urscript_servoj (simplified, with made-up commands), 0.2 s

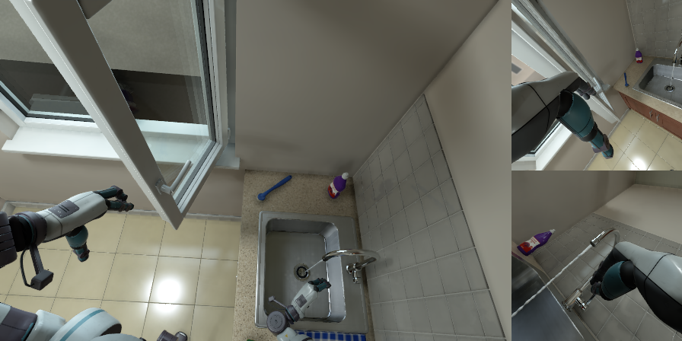R joints 106 75 -120 131 -35 -94 100, 643 -436 296, 70 -55 -45, 52 -3 85, 0, tips 21 50 153, 30 64 155, 6 62 154. L joints 30 132 57 110 129 -92 52, 366 197 878, 0 0 -100, -100 0 0, 119, tips 21 14 152, 30 -130 154, 6 -130 154. Torso joints 481. Camera 343 -168 1541, 45 17 -88, 47 -88 7
right: servoj([1.8438, 1.3003, -2.0953, 2.2870, -0.6140, -1.6491, 1.7407])
right: rq_move(255)
right: set_thumb([0.021, 0.050, 0.153])
right: set_index([0.030, 0.064, 0.155])
right: set_middle([0.006, 0.062, 0.154])
left: servoj([0.5151, 2.3051, 0.9877, 1.9249, 2.2564, -1.6101, 0.8999])
left: rq_move(0)
left: set_thumb([0.021, 0.014, 0.152])
left: set_index([0.030, -0.130, 0.154])
left: set_middle([0.006, -0.130, 0.154])
set_torso([0.481])

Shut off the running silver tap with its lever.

right: servoj([1.8784, 1.3145, -2.0893, 2.2183, -0.6110, -1.6072, 1.7354])
right: set_thumb([0.021, 0.052, 0.153])
right: set_index([0.030, 0.062, 0.154])
right: set_middle([0.006, 0.063, 0.154])
left: servoj([0.5146, 2.3044, 0.9869, 1.9255, 2.2554, -1.6101, 0.8990])
